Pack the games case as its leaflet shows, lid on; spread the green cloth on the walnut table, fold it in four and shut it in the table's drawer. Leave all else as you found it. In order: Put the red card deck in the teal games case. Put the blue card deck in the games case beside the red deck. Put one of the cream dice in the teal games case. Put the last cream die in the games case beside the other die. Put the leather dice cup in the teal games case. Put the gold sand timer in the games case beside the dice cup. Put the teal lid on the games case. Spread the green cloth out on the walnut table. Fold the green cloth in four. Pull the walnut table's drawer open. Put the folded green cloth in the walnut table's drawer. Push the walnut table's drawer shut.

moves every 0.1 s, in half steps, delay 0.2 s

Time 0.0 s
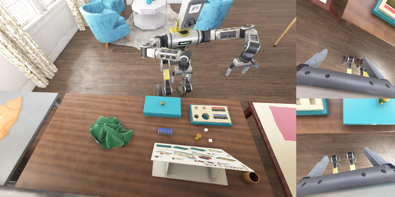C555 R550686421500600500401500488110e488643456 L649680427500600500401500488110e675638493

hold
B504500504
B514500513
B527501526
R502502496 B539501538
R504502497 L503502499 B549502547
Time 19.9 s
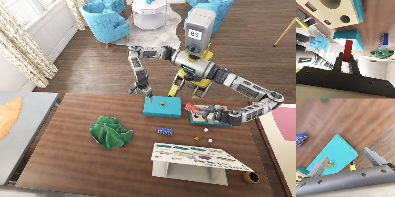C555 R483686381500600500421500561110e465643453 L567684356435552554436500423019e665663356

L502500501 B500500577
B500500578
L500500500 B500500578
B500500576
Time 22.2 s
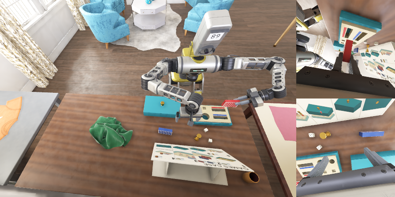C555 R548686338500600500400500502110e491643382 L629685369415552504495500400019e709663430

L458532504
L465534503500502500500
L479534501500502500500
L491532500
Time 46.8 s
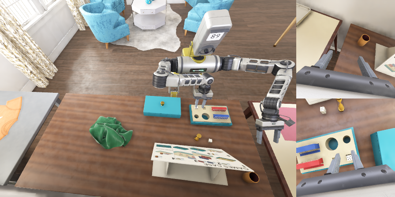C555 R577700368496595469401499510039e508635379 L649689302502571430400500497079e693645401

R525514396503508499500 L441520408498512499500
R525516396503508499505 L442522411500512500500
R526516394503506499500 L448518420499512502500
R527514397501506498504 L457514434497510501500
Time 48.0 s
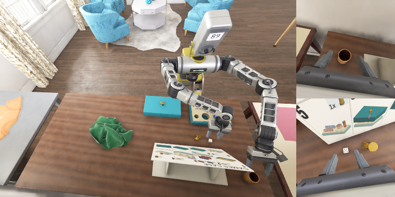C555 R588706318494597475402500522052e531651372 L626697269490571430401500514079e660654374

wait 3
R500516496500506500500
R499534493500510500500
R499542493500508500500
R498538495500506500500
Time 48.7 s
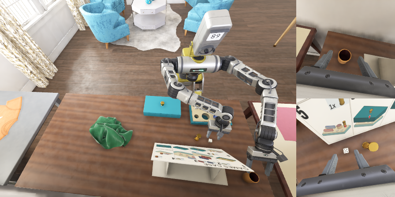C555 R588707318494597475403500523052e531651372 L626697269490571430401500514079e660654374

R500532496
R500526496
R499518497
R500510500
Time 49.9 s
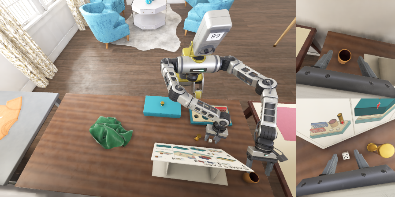C555 R588718316493597475404500528038e533657371 L626697269490571430401500514079e660654374

hold
hold
R500486500
R501472503
R501456507500498500500
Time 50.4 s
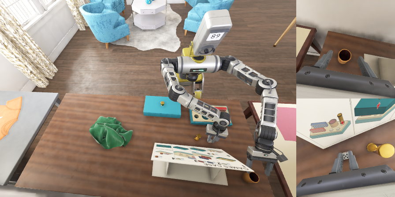C555 R588718316493597475404500528019e533657371 L626697269490571430401500514079e660654374

R499450520500496500500
R499456551500494500500
R502470581500492500500
R500478598502492501500e461464507
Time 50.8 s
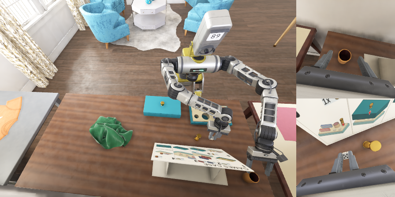C555 R588709320494597475403500526019e531653371 L626697269490571430401500514079e660654374

R501480606502492501500e468462511
R501482606500490500500
R501482606502490501500
R501482606502492501500
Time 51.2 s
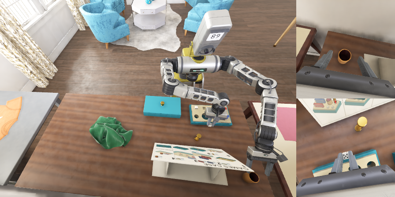C555 R589704341495596474402500519019e523645373 L626697269490571430401500514079e660654374

R501482606502492501500
R501490597502492501500
R502498581500492500500
R501516552500494500500
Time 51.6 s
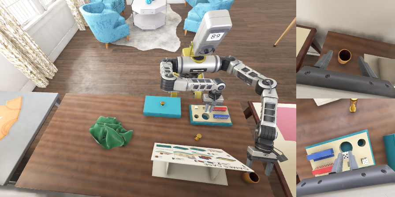C555 R589700364497596474401500512019e520639375 L626697269490571430401500514079e660654374

R500530522
R502530505503498499500
R502520501
hold
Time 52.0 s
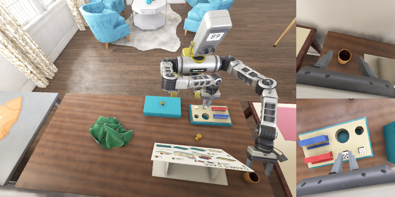C555 R590704373497597474400500509019e521638376 L626697269490571430401500514079e660654374

hold
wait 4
R500502500497500501500
R501506498490498502500
R501510498487498503500
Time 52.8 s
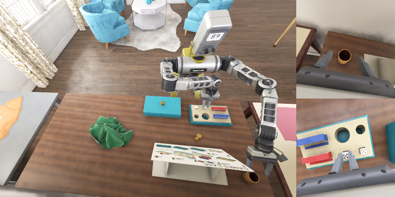C555 R590705373498597474400500508019e521640375 L626697269490571430401500514079e660654374

R500510500490500502500
R498510499
R500510500
R500510500
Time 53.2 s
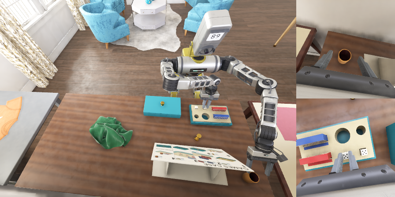C555 R590707373497595468400499508019e523639375 L626697269490571430401500514079e660654374

R500512500
R500500500500500500500
hold
hold
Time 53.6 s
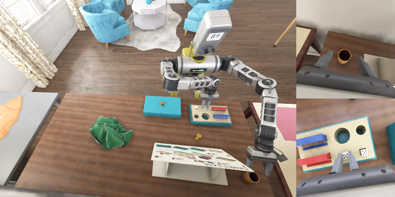C555 R590708373497594466400499508019e523639375 L626697269490570430401500514079e660654374

hold
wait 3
R500498500
R501496503500498500500
hold
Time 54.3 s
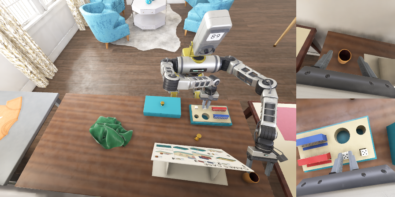C555 R590708373497594467400499508019e523639375 L626697269490571430401500514079e660654374

R499502502
R500506500
R500508500
R500508500
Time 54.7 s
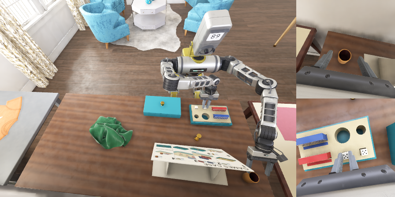C555 R590708373497594467400499507019e523639375 L626697269490571430401500514079e660654374

R500510500
hold
hold
R500502500500500500511
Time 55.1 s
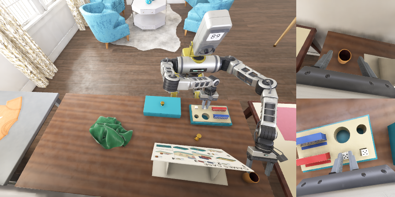C555 R590710373497594467400499507019e524640375 L626697269490571430401500514079e660654374

hold
hold
hold
R502488501 L499518493
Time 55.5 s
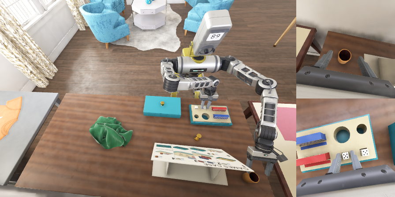C555 R590710373497594467400499507030e524640375 L626697269490571430401500514079e660654374

R500472500502500501500 L497536483
R496456498503500499500 L496546480
R488448492504498500504 L498542481
R469454473506496501500 L498536486
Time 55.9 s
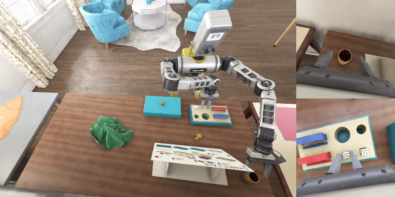C555 R590707373497594467400499507030e523639375 L626701267490571430401500514079e658656372

R447468454511494501505 L497530487
R431480441513492500500 L498522490
R426484438515492501505 L501514494
R423484435515492501500 L499504497
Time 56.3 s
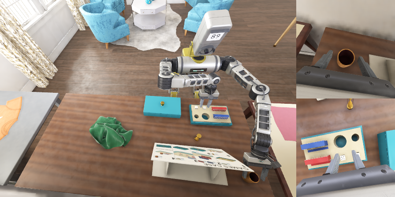C555 R583697368498596472400499504039e513637377 L625709264490571430401500514079e653662370

R423486435515492501505
R421486434513492500500
R423486435513492500505
R423484435515492501500
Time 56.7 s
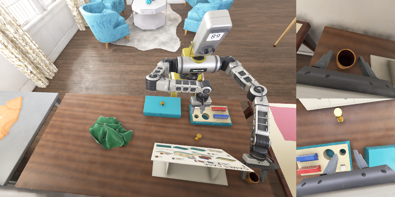C555 R566694354499599483400499498049e496642380 L625711263490571430401500514079e652664370

R425484436514490503504e480506508
R435488443511492501500e488502505
R444490454509494500500
R462492468506496501500
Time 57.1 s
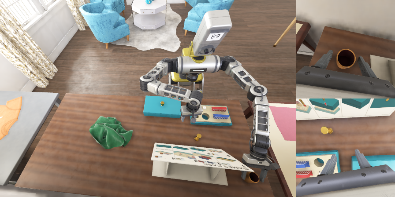C555 R549691340500600495400500492058e489646382 L625711263490571430401500514079e652664370

R479494480504498502500
R491498491
hold
hold
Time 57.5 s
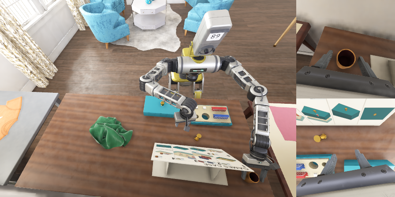C555 R540689333500600500401500488058e488646382 L625711263490571430401500514079e652664370

hold
L500500500500500500466
hold
hold
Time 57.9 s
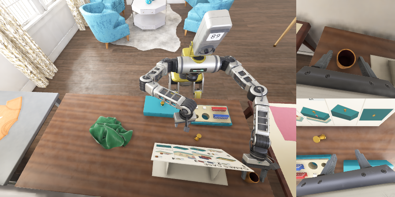C555 R540689333500600500401500488058e488646382 L625711263490571430401500514079e652664370

hold
hold
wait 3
L500486500
L499470502
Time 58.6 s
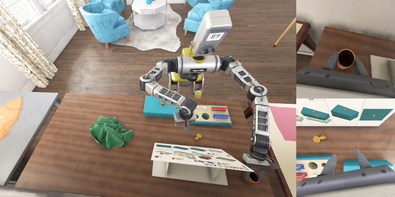C555 R540689333500600500401500488058e488646382 L625711263490571430401500514047e652664370

L497452510500498500500
L490444524500496500500
L477448551500494500500
L467460575502492501500
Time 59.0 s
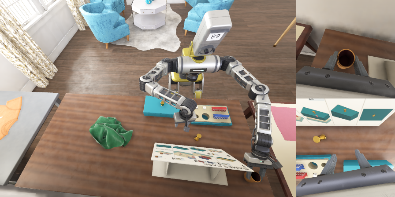C555 R540689333500600500401500488058e488646382 L625705264490571430401500513047e653660371

L462468590502492501500
L460468598500492500500
L458468602500490500500
L456470601502490501500e513448529
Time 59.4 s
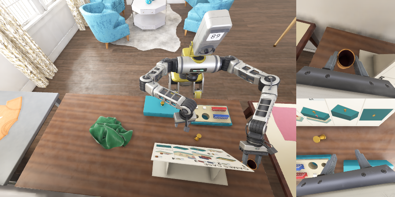C555 R540689333500600500401500488058e488646382 L619695278494571429400500508047e663647376

L456476601502490501500
L456480601503490499500
L455486603503490499500
L455494603500490500500
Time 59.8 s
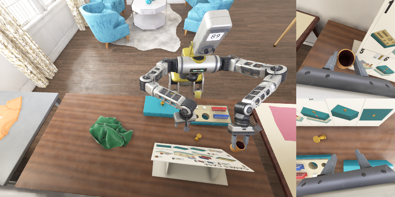C555 R540689333500600500401500488058e488646382 L610689301499570429400500501047e667636383

L455502603500490500500
L455506605502492501500e467470504
L454510607503492499500e457468501
L455512605503490499500e445470497
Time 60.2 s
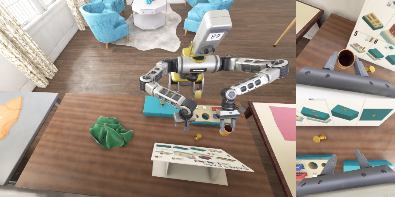C555 R540689333500600500401500488058e488646382 L602687323505570429400500493047e665630386

L455516598502490501500
L458520593500490500500
L471528566
L486538533503496499500
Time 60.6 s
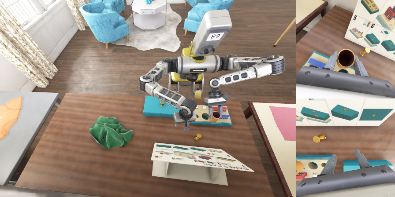C555 R540689333500600500401500488058e488646382 L593689346509570430401500486047e654623386

L497536510
L499524502
L499512502500500500500
hold
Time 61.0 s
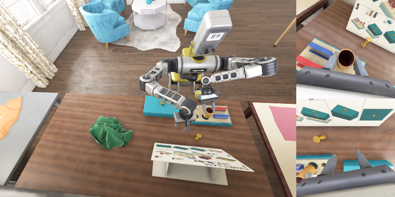C555 R540689333500600500401500488058e488646382 L589696355512571430402500483047e645624383

hold
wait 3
L501502498
L501506498497500501500
L500510500
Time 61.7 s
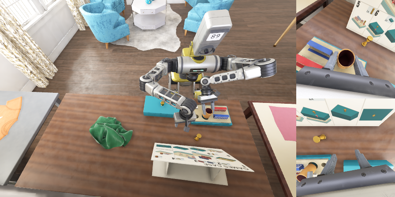C555 R540689333500600500401500488058e488646382 L589698356512571430402500483047e645625382

L499510502498500499500
L500510500
L500510500
L500510500
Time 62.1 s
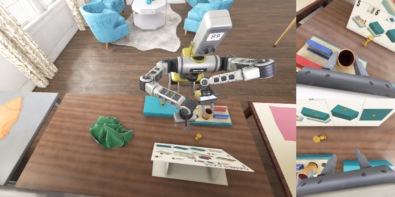C555 R540689333500600500401500488058e488646382 L589700355512570429402500482047e644625382

L500510500
L500510500
L500510500
L500510500
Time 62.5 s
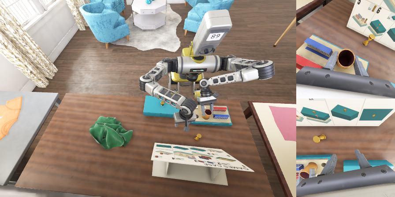C555 R540689333500600500401500488058e488646382 L589702355513570429402500483047e643627381

L500512500
L500512500
L500510500
L500510500
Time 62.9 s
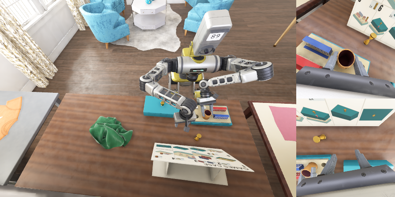C555 R540689333500600500401500488058e488646382 L589704355513570429402500482047e642628380

L500510500
L500510500
L500510500
L500508500
